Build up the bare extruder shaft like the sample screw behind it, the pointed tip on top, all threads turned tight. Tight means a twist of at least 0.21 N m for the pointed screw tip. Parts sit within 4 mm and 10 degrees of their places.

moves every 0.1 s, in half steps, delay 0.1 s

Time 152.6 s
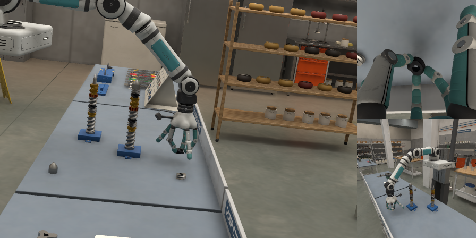C515 R519655730500600500581500559030t500477647i602467639m513518647r486519647l398467639e442528716

R464430572500482500500l502501501
R462428571501478503500m496492496l503501502
R461426570501474503500l504501502
R461426570500474500500
R459426569500474500500
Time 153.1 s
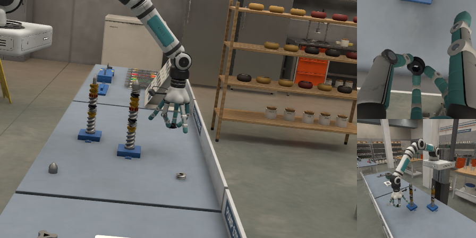C515 R510636750500600500568500573030t500477647i595469643m513518647r487518646l404469642e436508726

R453428563501472503500l503501502
R447432557501470503500
R437440546500470500500
R425444536500468500500
R413450525502466501500
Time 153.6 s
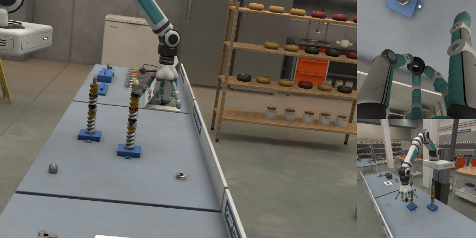C515 R495618765500600499546500589030t500477647i595469643m513518647r487518646l408470644e426490734

R405456518502464501500r503494497l499500499
R401458513500464500500
R398458514499464502500
R398458514499464502500l502500501
R399460512499464502500
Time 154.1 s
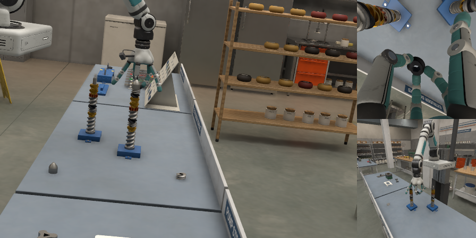C515 R469607770500600500513500599029t500477647i595469643m513518647r487518646l407470644e410471735

R399460512501464503500
R399458512502464501500
R401458513500464500500
R403460514499464502500
R411464512499468502500
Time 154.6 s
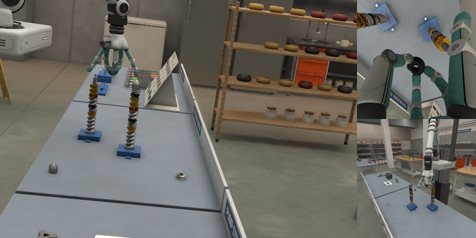C515 R445597774501600500482500598029t500477647i595469643m513518647r487518646l409470645e392457732

R427470510501474503500
R448478506501482503500
R467484501500488500500
R484492500500494500500
hold
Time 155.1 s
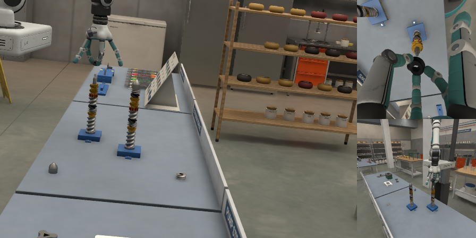C515 R428590776501600499461501592029t500477647i595469643m513518647r487518646l409470645e380451729

hold
hold
hold
hold
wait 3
R498512496
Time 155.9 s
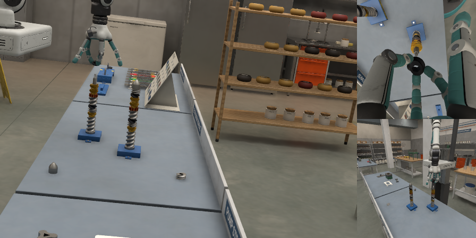C515 R427590776500600499461501592029t500477647i595469643m513518647r487518646l409470645e380451728

R498526496
R498540496500502500500
R498546496
R498544496
R499538497
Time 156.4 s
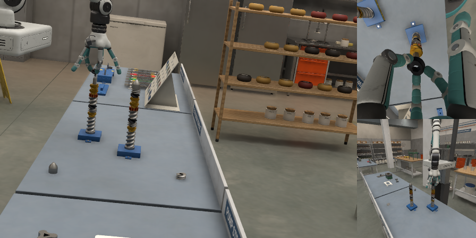C515 R427598776500600499461501592029t500477647i595469643m513518647r487518646l409470645e384454733

R499534497
R498534499
R498530496
R498520496
R498510496
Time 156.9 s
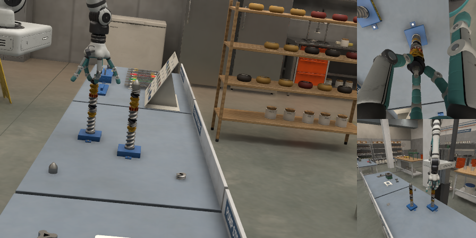C515 R427609776500600499461501592030t500477646i595469643m513518647r486518646l409470645e390458738

Rt500510495m497492496
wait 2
Rt500505498i502499499m499496499r502497499
R497496498t500499500i501500500m500499500r500499500
Rm500501500r499500500
R498494496m500499500r500500499
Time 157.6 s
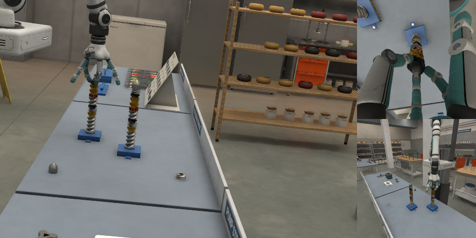C515 R427610776500600499461500592031t500476647i595469643m513519647r486519647l409470645e390459739

R499484497m500500499
R499472497t500499500i502499499m501500500r500500499l499500499
R504458493503500499500t500496500i504498497m503504499r498503500l496499498
R511448486505498496500t500492500i510496493m505507499r496506500l489496493
R523446469508496491500t500493500m505507500r496506501l487496492
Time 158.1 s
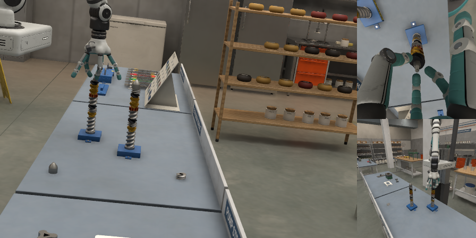C515 R428603775500600501461500592037t500473646i596469642m515521647r484521646l407469644e387456735

R538452453508494486500i509497494l487496491
R554462437511492481500t500498500i506498495l488497491
R563474426513490475500l492498493
R567480419510490468500i504499497r499501500l495498495
R569482420506490466500l497499497
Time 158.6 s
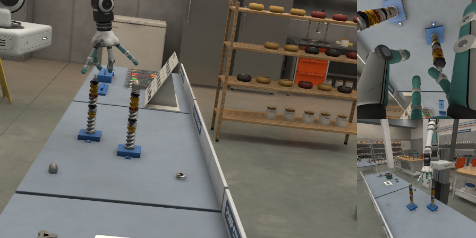C515 R442593760517598511454498589049t500467646i605466636m519527647r481526647l390464632e381449721

R569482420502490466500i504499497
R565484423499492467500i504499496
R547488444500494477500i504499496
R524492468498496487500
R515494479500498493500
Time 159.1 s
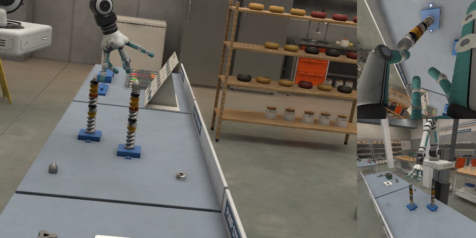C515 R458589743541590515448509585050t500467646i608465633m519527647r480527647l388464629e380447713

R513494482500498493500
R511494481499498495500
R512494479499500495500
R512496479497500493500
R511496481497500493500
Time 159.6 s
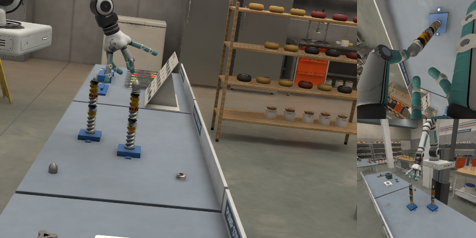C515 R462588739545588515448512584050t500467646i608465633m519527647r480527647l387464629e381447712

R512494484498500492500
R510494483498500492500
R511496481497500493500
R529502464493496489500
R553510443490494482500
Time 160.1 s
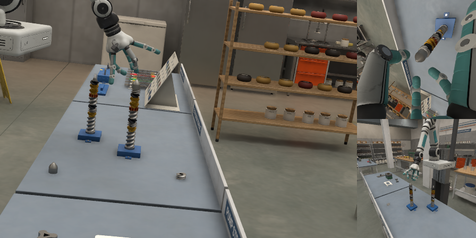C515 R466587735551585514448518583050t500467646i608465633m519527647r480527647l387464629e382448711

R564526436485492486500
R565542439483490494500
R563558445483488501500
R561570448483488506500
R559574449482488510500
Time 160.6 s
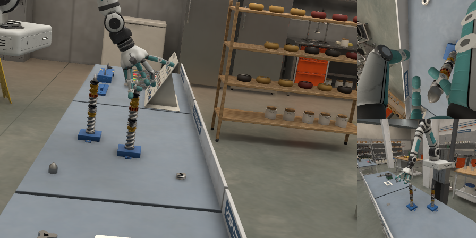C515 R484598719555583507441532574050t500467646i608465633m519527647r480527647l387464629e399455709

R559574449484488511500
R559574449486488512500
R559574449486486512500
R559574452488486516500
R557574452490488520500
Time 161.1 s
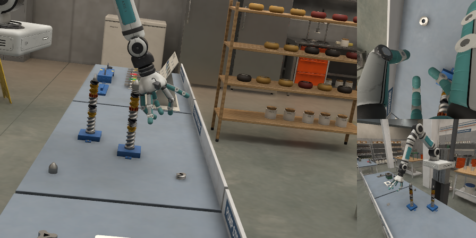C515 R501620706544590501429534561050t500467646i608465633m519527647r480527647l387464629e421473705

R555574451492490525500
R555574451495490532500
R551570458497490533500
R544564466499492529500
R539560470501494526500
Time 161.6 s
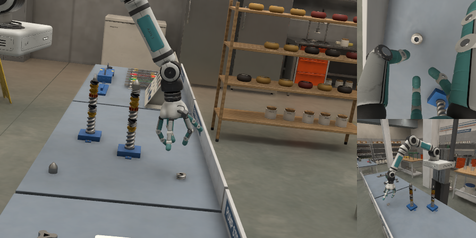C515 R515641694517598499416515551050t500467646i608465633m519527647r480527647l387464629e436499699

R532558475500494523500
R525554478500496519500
R515540486501498510500
R507524492
R499508497500500500500
